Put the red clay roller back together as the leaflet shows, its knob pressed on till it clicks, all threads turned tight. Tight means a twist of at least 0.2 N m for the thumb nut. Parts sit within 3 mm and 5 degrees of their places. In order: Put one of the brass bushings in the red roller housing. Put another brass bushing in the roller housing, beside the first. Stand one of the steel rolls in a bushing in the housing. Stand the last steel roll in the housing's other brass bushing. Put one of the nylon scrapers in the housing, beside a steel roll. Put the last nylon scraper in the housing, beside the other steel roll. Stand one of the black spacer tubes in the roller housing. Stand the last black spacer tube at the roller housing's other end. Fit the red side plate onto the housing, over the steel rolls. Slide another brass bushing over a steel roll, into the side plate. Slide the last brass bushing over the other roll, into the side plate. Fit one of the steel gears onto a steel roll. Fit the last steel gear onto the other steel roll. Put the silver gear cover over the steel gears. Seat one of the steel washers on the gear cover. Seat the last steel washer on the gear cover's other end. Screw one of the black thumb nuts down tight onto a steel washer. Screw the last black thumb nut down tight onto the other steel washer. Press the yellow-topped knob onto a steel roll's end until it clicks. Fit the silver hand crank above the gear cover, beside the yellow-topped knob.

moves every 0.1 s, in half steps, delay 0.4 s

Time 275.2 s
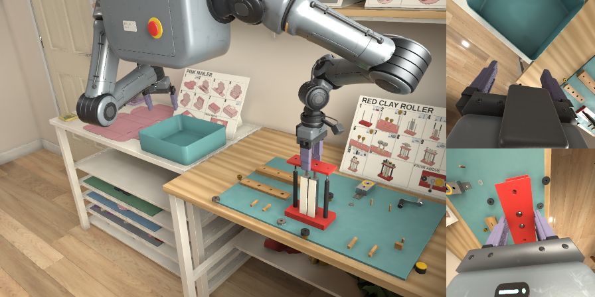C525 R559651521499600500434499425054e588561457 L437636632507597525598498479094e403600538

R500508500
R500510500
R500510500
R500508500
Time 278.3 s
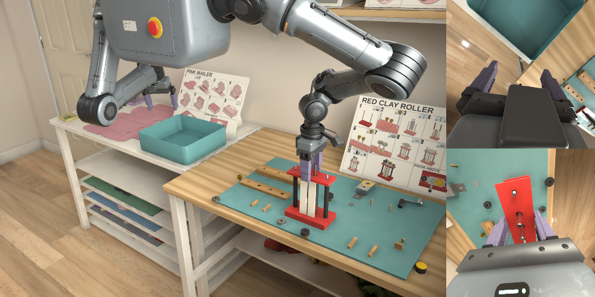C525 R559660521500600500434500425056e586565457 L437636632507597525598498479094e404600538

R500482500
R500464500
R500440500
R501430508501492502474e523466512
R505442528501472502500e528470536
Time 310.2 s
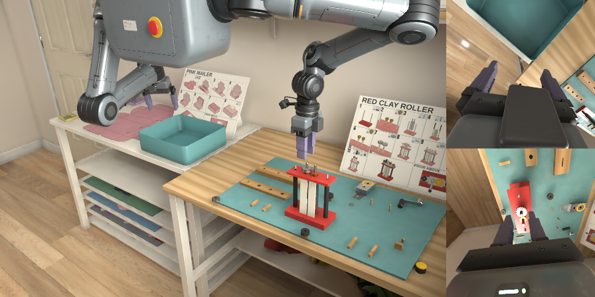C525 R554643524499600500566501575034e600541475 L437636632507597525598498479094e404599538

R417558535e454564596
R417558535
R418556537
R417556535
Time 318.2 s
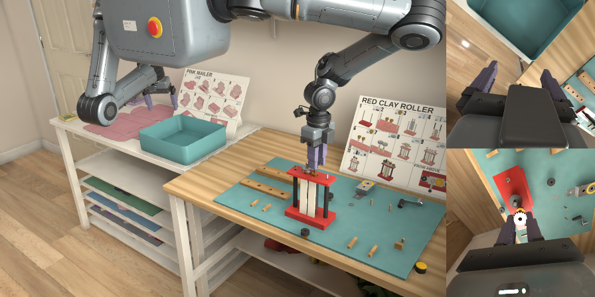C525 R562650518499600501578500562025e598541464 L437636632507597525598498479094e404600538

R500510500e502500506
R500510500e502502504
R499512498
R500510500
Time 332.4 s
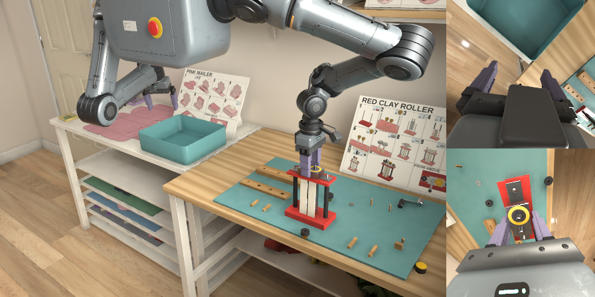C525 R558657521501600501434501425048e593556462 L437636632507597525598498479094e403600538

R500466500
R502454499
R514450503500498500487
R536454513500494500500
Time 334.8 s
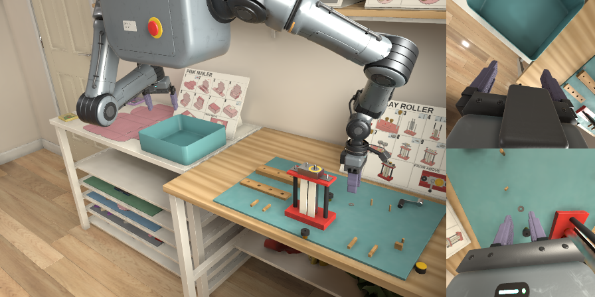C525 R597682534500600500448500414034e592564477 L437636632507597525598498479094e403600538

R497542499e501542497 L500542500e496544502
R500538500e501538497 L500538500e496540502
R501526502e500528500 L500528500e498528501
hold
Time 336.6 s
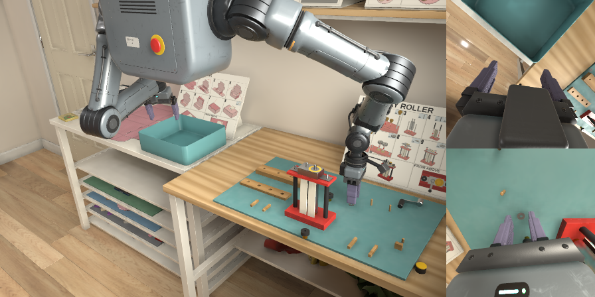C525 R597693534500600500448500414034e592575478 L437646632507597525598498479094e404609538

hold
R500504500500502500467
hold
hold
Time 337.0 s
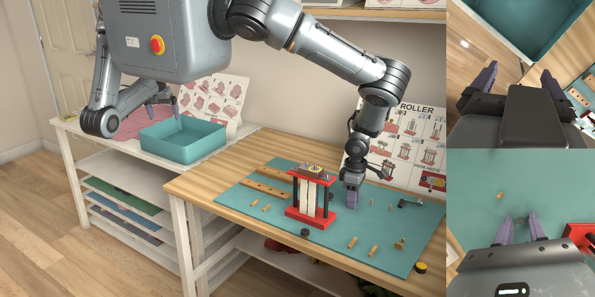C525 R597698534500600500448500414033e590577480 L437646632507597525598498479094e404609538

hold
hold
hold
hold
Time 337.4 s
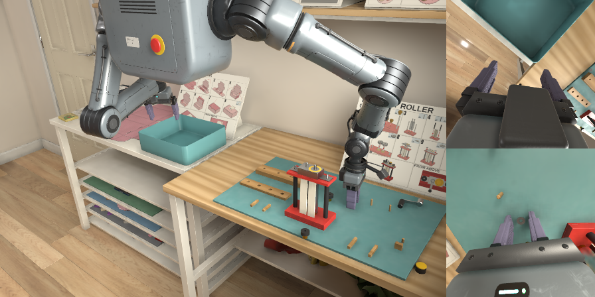C525 R597698534500600500448500415029e590577479 L437646632507597525598498479094e404609538

hold
R497488499
R497470497
R493444488
R485424476
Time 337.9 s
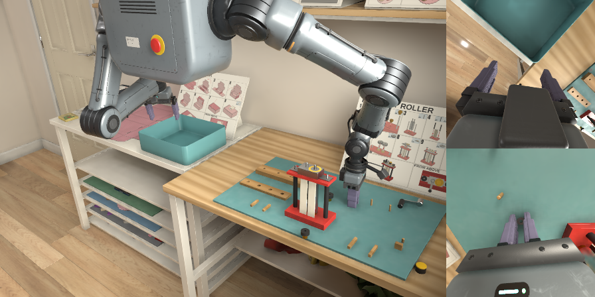C525 R597698534500600500448500415017e590577479 L437646632507597525598498479094e404609538

R479414466
R473408462500500500500
R472406460
R472406460
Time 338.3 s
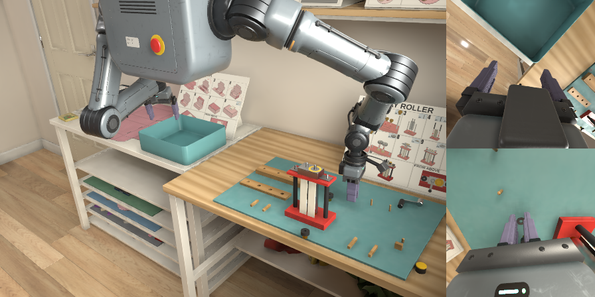C525 R595689532500600500448500415017e592574475 L437646632507597525598498479094e404610538

R468408461
R464414461
R456432464
R449454467
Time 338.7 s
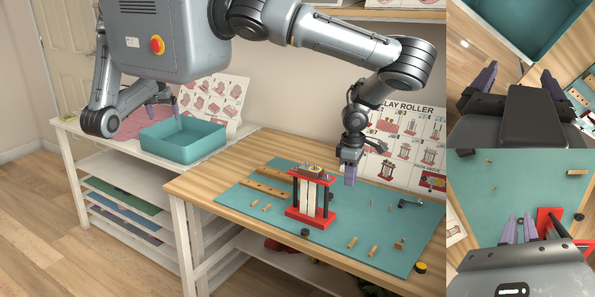C525 R590669524501600501448501415017e594562462 L437646632507597525598498479094e404610538

R441478473
R439494478
R457510486
R477520492
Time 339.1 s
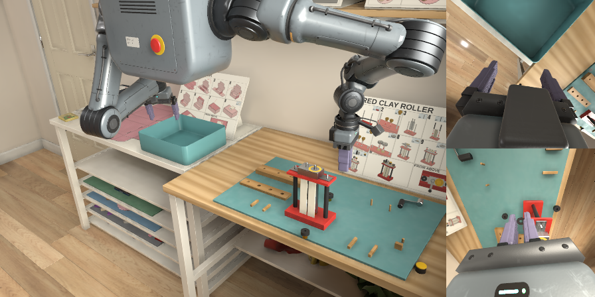C525 R581652516501600501448501415017e593552451 L437646632507597525598498479094e404610538

R490516498
hold
hold
hold
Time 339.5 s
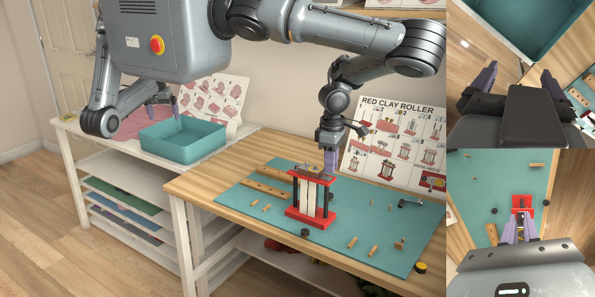C525 R570652512500600500448500415017e592551448 L437646632507597525598498479094e404609538

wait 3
R500502500
R500504500502500499500
R500506500
R500508500
R500508500
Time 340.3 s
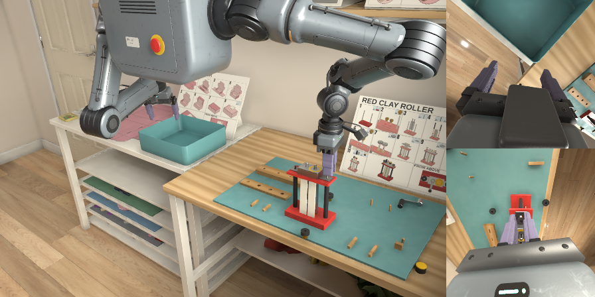C525 R570653512500600500448500415017e592552448 L437646632507597525598498479094e404609538

R500508500
R500510500
R500510500
R500510500
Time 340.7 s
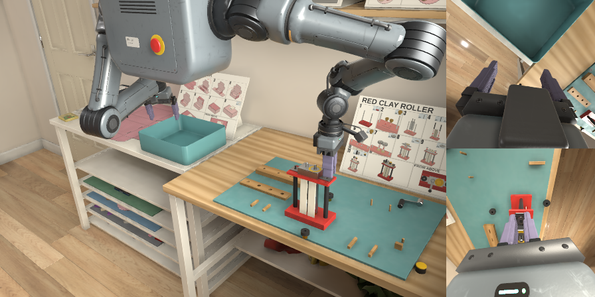C525 R570654512501600501448501415017e591552448 L437646632507597525598498479094e404609538

R500510500
R500508500e505496507
Re504496505
R500500500
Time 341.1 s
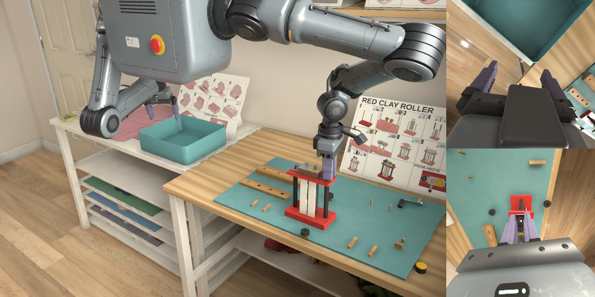C525 R570656512501600501448501415017e591553448 L437646632507597525598498479094e404609538

hold
hold
hold
hold
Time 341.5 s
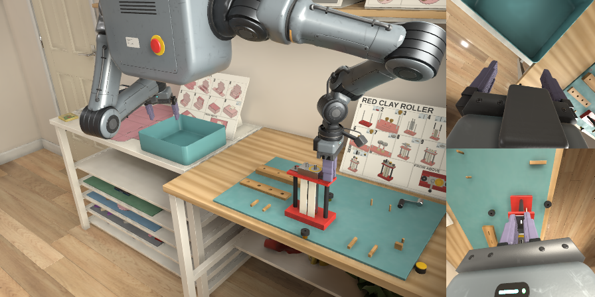C525 R570658512501600501448501415017e592553449 L437646632507597525598498479094e403610538

hold
R500500500500500500510
R500500500500500500508
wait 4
R500498500
R500484500
R500466500
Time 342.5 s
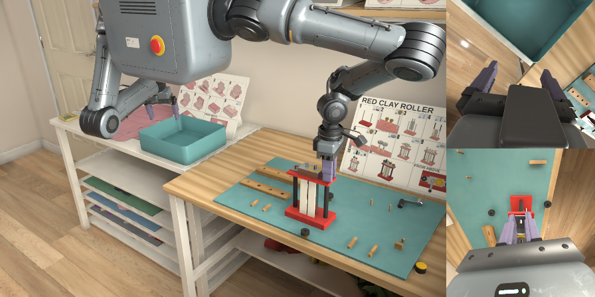C525 R570658512501600501448501415025e592553449 L437646632507597525598498479094e403610538

R500442500
R498426505500494500509
R490444533500476500500
R477476562498458501500
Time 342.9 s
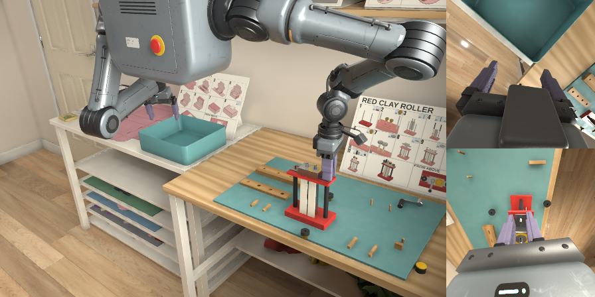C525 R570655512501600501448501415025e592552449 L437646632507597525598498479094e403610538

R466506588498452501500e531548608
R464524598500452500500e529538629
R462530599500454500500e524520638
R463530596500454500500e516504639
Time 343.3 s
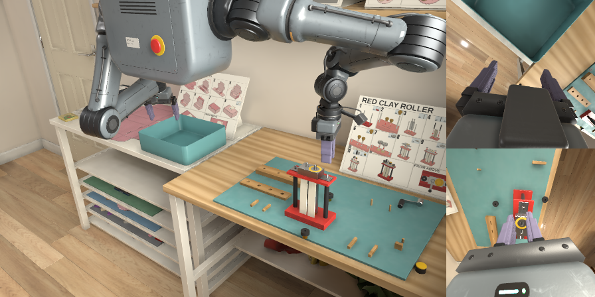C525 R568643516501600501458502409025e593549449 L437646632507597525598498479094e403610538

R465532596500452500500e504496637
R465536596500452500500e491504628
R464540594500454500500
R463544592500454500500
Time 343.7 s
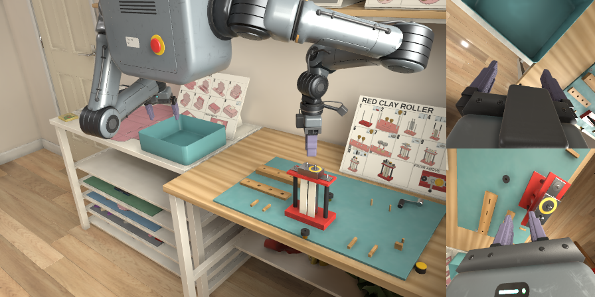C525 R560648537500600501493501400034e599557475 L437646632507597525598498479094e403610538

R465546591502456499500
R467548590502458499500
R467552590500458500500
R466556588500460500500
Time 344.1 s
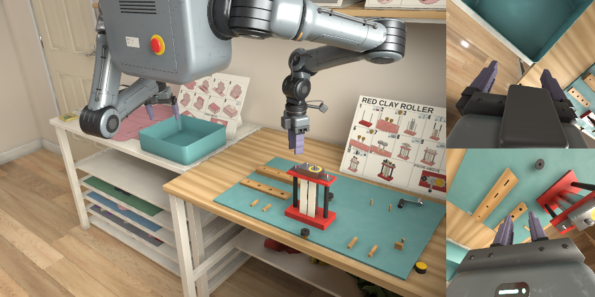C525 R552656558500600500530500404034e597559503 L437646632507597525598499479094e403609538

R467556586502460499500
R469558585502458499500
R469560585500458500500
R468558583500460500500
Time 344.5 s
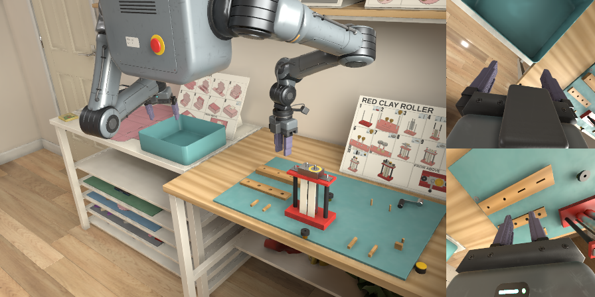C525 R545668578500600500559500419034e587565524 L437646632507597525598499479094e403609538

R471556580502460499500
R474554572502464499500
R482542549502474499500
R491530525502484499500
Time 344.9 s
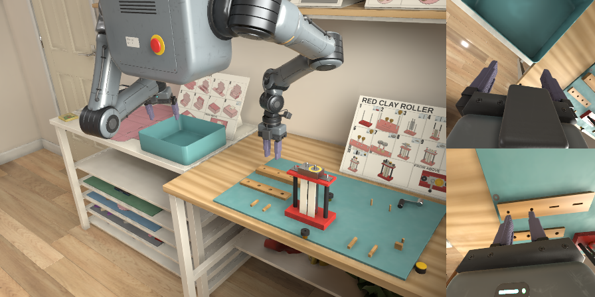C525 R538681597500600499581500441034e571571541 L437646632507597525598499479094e403609538

R501518508
hold
R500500500500500500500
hold
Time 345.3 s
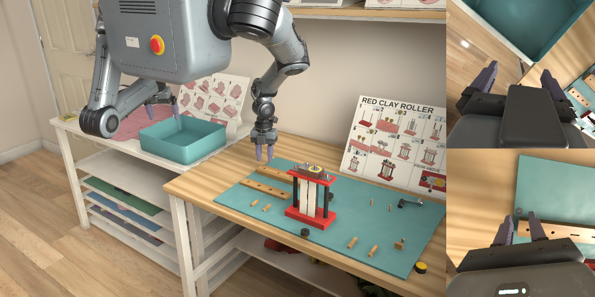C525 R532691610500600500593500462034e549576553 L437646632507597525598499479094e403609538

hold
R502500499
hold
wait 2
R498512501
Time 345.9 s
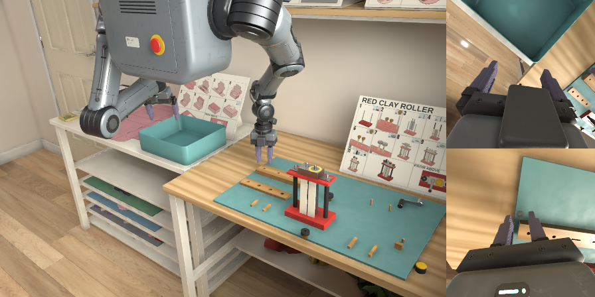C525 R532692611500600500593500464034e546577554 L437646632507597525598498479094e404609538

R498524501
R496526500
R498522501
R500514500
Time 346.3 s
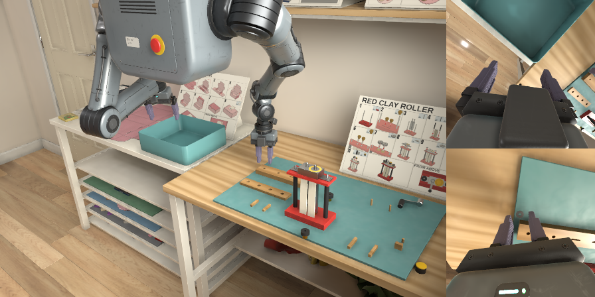C525 R533693611500600500593500464034e546577554 L437646632507597525598498479094e404609538

hold
hold
R500502500500500500466
hold
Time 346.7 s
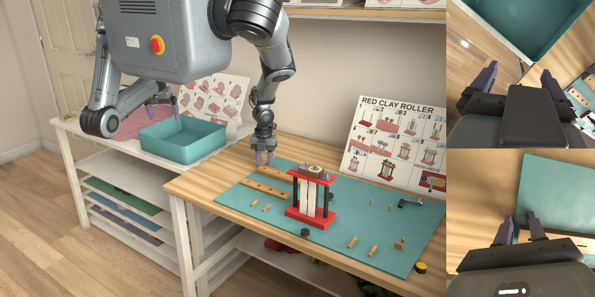C525 R532698611500600500593500464034e539580554 L437646632507597525598498479094e403609538

hold
hold
hold
hold
hold
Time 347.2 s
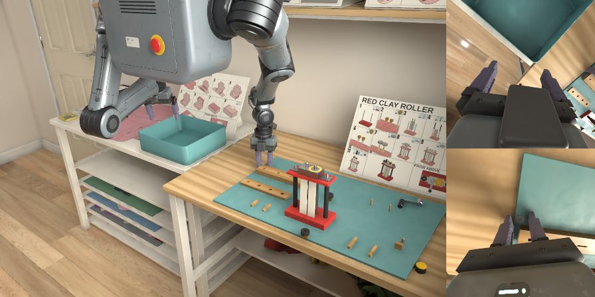C525 R532698611500600500593500464034e538580554 L437646632507597525598498479094e404609538

hold
hold
hold
R502488499
R502468499
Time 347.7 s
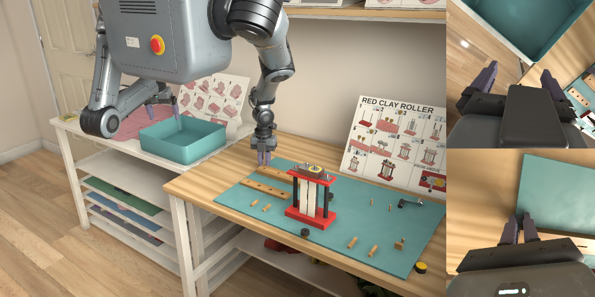C525 R532698611500600500593500464017e538580554 L437646632507597525598498479094e404609538

R502440499500498500500
R500422496500494500500
R506418473500482500500
R511424445498470501500
R515434424498466501500
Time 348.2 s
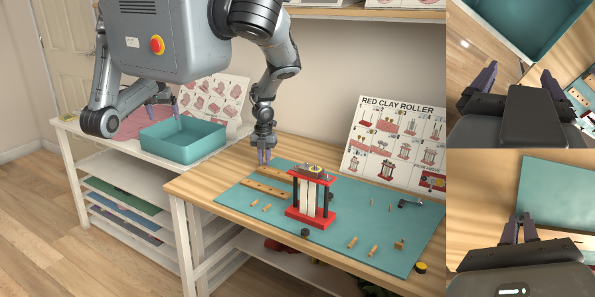C525 R532693611500600500593500464017e543578554 L437646632507597525598498479094e404610538

R518442414498464501500
R518448410498464501500
R517450408498466501500
R517452408498466501500
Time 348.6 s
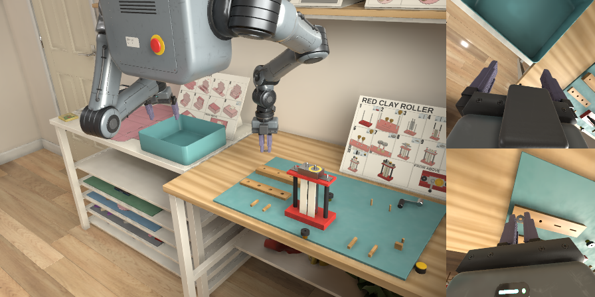C525 R534675603501600501598500479017e562567550 L437646632507597525598498479094e404610538

R518454405498466501500
R519460403498464501500
R521466402498460501500e546460439
R520474400498458501500
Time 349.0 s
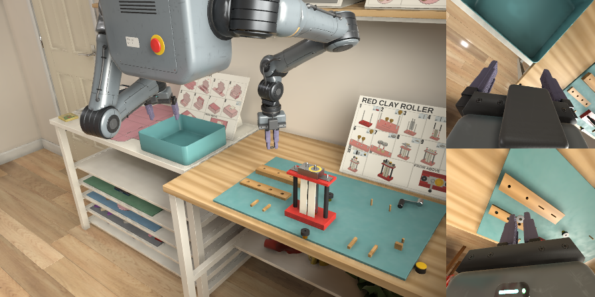C525 R538664584500600501600500505017e580557539 L437646632507597525598498479094e404610538

R520478400498456501500
R520482398498456501500
R519486401500458500500
R518488405500460500500e525500400
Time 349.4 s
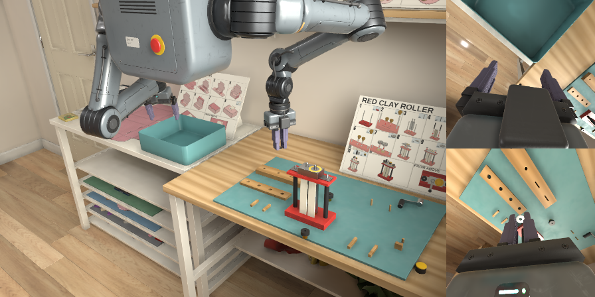C525 R542655562500600501594500534017e592549526 L437646632507597525598498479094e404610538

R517492417500464500500e517516393
R511506445499474498500e506528423
R506518473499484498500
R501514493
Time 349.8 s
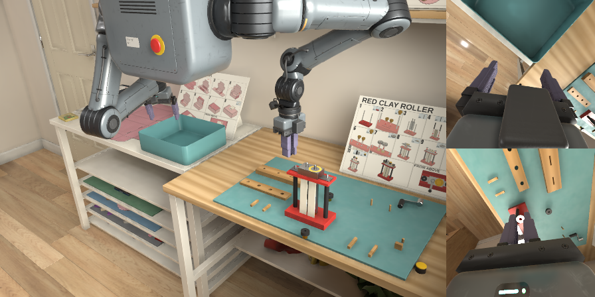C525 R546651540500600500578500563017e599543509 L437646632507597525598498479094e404610538

hold
hold
hold
hold
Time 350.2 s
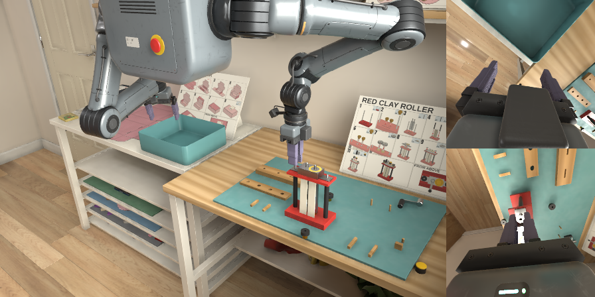C525 R548653530500600500566500575017e602548492 L437646632507597525598498479094e404610538

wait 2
R501502502
R503504501503500501500
R503506501
R500508500
R500510500
R500510500
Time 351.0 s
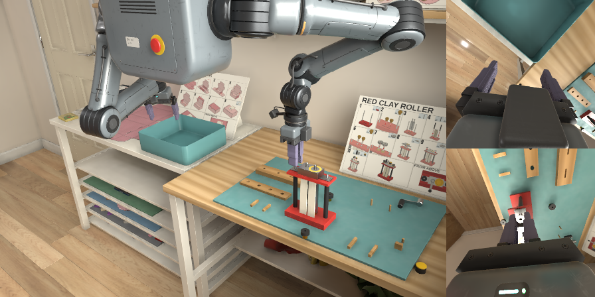C525 R549653530500600500566500575017e601548492 L437646632507597525598498479094e404609538

R500510500
R500510500
R500510500
R500510500
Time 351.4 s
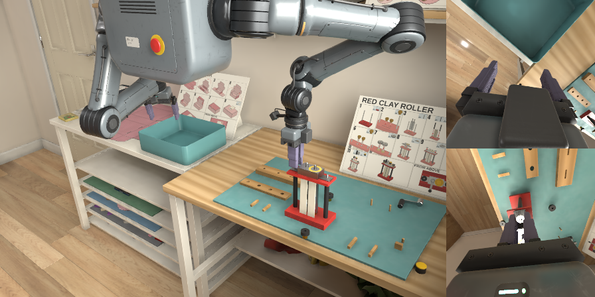C525 R549655530500600501566499575017e601549491 L437646632507597525598498479094e404609538

R500508500
hold
R500500500
hold
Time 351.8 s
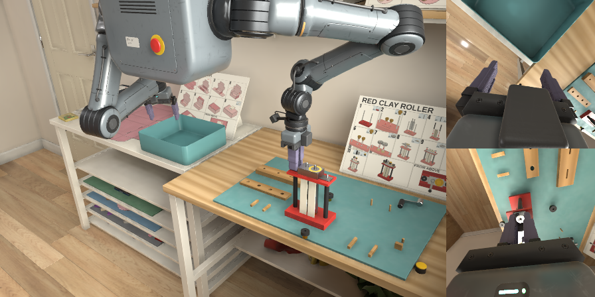C525 R549657530500600501566499575017e601550491 L437646632507597525598498479094e404609538

hold
hold
hold
hold
R500500500500500500510
R500500500500500500508
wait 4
R500496500
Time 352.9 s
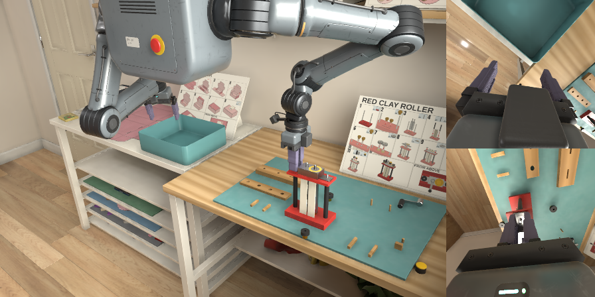C525 R549658530500600501566499575019e601551491 L437646632507597525598498479094e404609538

R500484500
R502468499
R507446501500502500500
R519436509500506500518
R550454520498510501500
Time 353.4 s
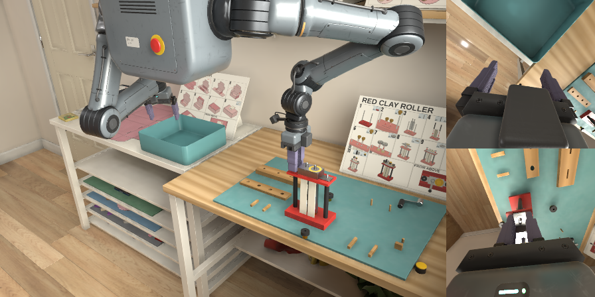C525 R549657530500600501566499575025e601551491 L437646632507597525598498479094e404609538

R576486531498514501500
R579530532498512501500
R568564527500508500500
R553584523500506500500e496530517
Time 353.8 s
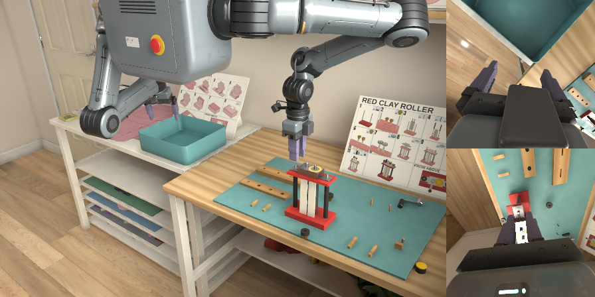C525 R551647531500600501568499574025e602544488 L437646632507597525598498479094e404609538

R545592518499506498500e495536528
R539596516e493542529
R537596515502504499500
R534590514502506499500
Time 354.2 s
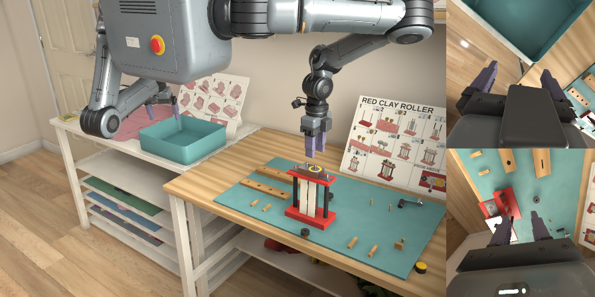C525 R566651537499600500574500568043e602544485 L437646632507597525598498479094e404610538

R529578512
R516558506500502500500
R508538503500502500500
R503518501
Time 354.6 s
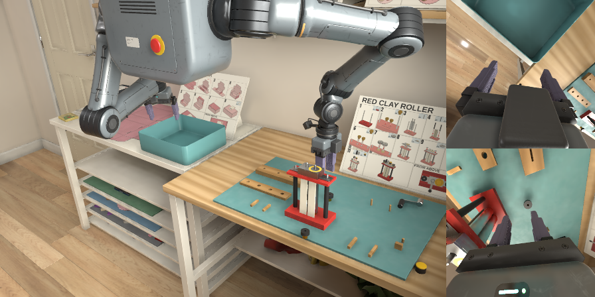C525 R576672541500600500576500565043e601553491 L437646632507597525598498479094e403610538

hold
hold
hold
hold
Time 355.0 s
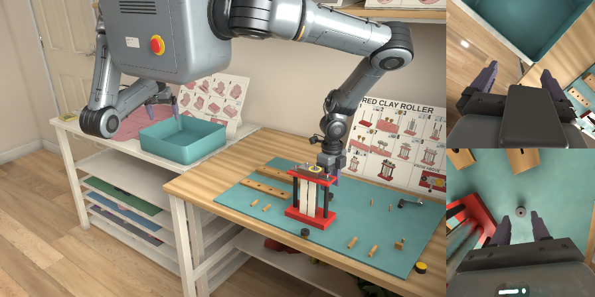C525 R580686543500600500578501563043e598561496 L437646632507597525598498479094e403610538

hold
R500514500
R498526501
R497530499
R500526500
R500516500
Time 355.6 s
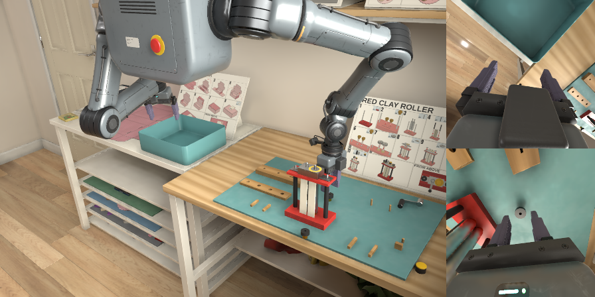C525 R580686543500600500578500563043e598561496 L437646632507597525598498479094e403610538

hold
R500500500
R500500500500500500460
R500500500500500500460
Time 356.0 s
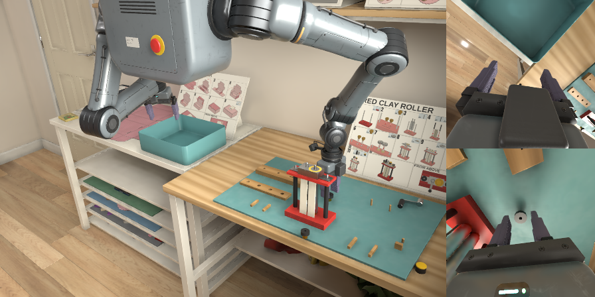C525 R580692543500600500578500563043e596565498 L437646632507597525598498479094e403610538

R500500500500500500460
hold
R500500500500500500465
hold
hold
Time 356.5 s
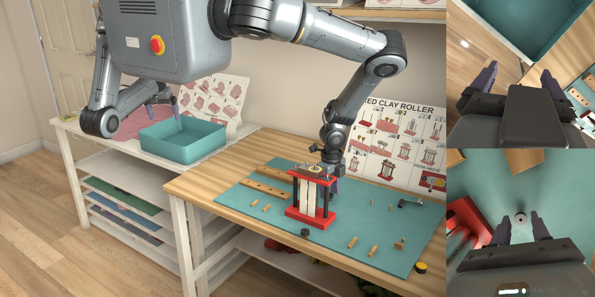C525 R580693543500600500578500563043e596565498 L437646632507597525598498479094e403610538

hold
R500484500
R501466497500502500500
R501444487500506500500
R499428472500508500500
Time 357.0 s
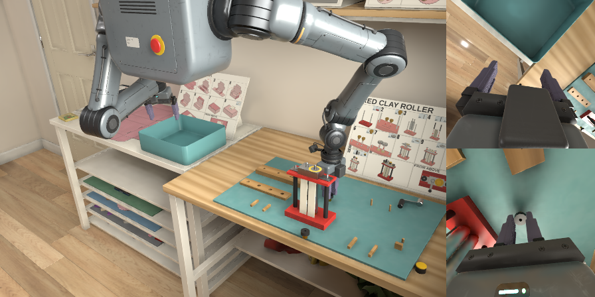C525 R580693543500600500578500563025e596565498 L437646632507597525598498479094e403610538

R500416463500508500500
R498408460500510500500e515442437
R497406458498510501500e511440434
R498406455498510501500
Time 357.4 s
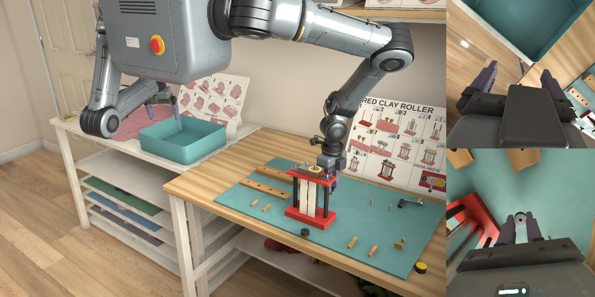C525 R580683541500600500580500561025e598561494 L437646632507597525598498479094e403610538

R496410454498508501500
R490414452500508500500
R481432451500508500500
R473456446498506501500
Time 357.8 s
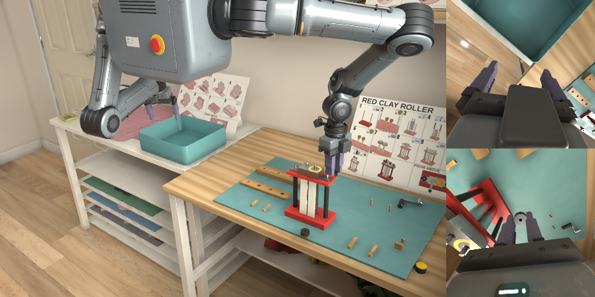C525 R579663532500600500584500555025e601548480 L437646632507597525598498479094e404609538

R465480448498504501500
R460496452
R471510467
R484520483
